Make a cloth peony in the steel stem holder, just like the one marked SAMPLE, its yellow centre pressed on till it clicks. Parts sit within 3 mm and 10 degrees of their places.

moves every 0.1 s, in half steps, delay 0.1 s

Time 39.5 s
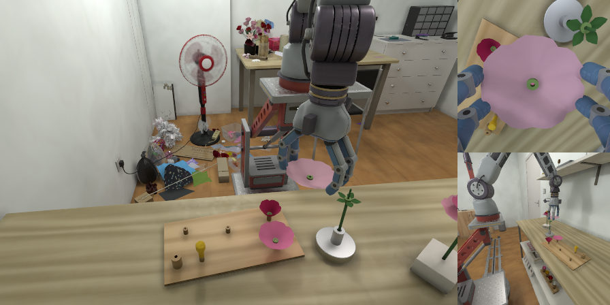C532 R544574353500600500569500427090t518446647i518552647m482551647r482447647e551440412

R581470488
R569488488
R547506493
R524514497
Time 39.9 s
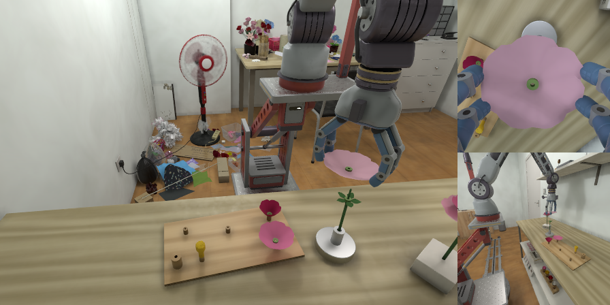C532 R560569350500600500569500427090t518446647i518552647m482551647r482447647e561437415

R510514498
hold
hold
hold
hold
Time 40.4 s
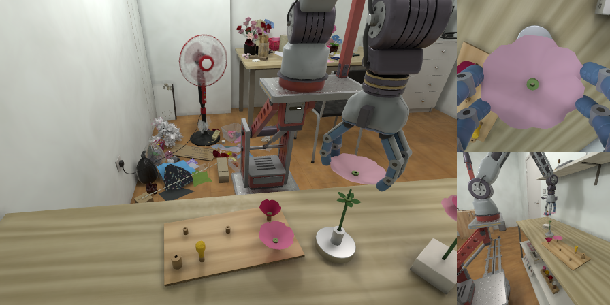C532 R562571350500600500569500427090t518446647i518552647m482551647r482447647e562438413

R498514499500500496500
R498530499501500494500
R499536497502500492500
R501530498499500493500
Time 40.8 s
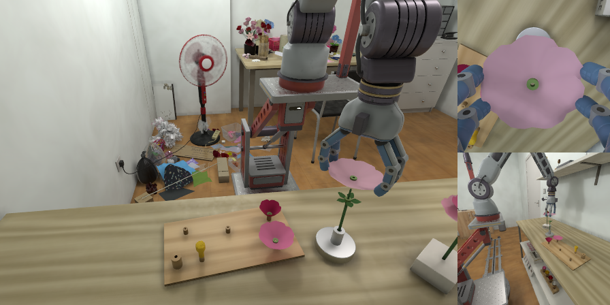C532 R561575350503600500569498427090t518446647i518552647m482551647r482447647e561439411

R498522499
R499518502
R500516500
R500514500
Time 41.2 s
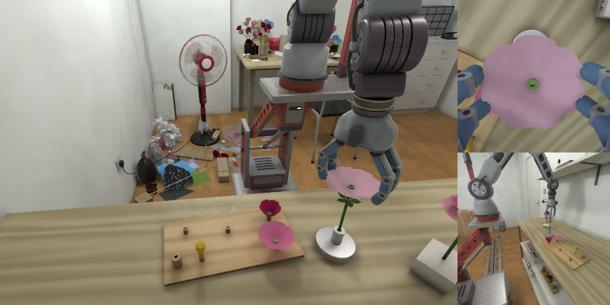C532 R562580350506600500569496427090t518446647i518552647m482551647r482447647e560443408

R500520500
R500526500
R500526500
R500520500t500501500i500497500m500497500r500504500
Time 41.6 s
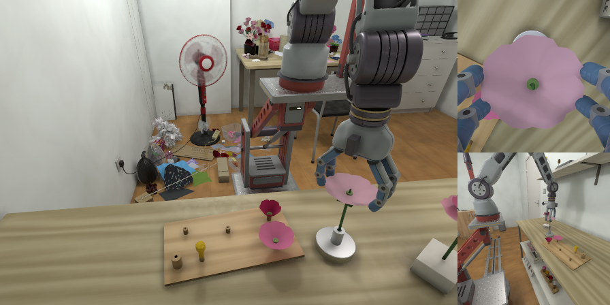C532 R562585350506600500569496427090t518446647i518552647m482551647r482447647e560445405

R500512500t500501500i500499500m500499500r500501500
Rt500499500i500501500m500501500r500499500
hold
Rt500498500i500501500m500501500r500499500
